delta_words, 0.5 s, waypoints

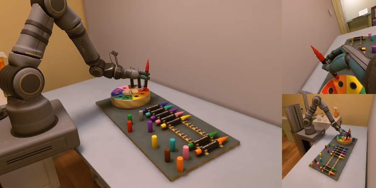R -1 322 947, 68 36 64, 67 4 -74, 11, tips 13 27 105, 18 50 106, 3 51 105. Base. Camera 474, -3 40 92, 100 7 0

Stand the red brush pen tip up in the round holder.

R left 20 down 7 away 36 tipaway 6 tipright 9 close 11t502513496i499491497m500497499 B500500500
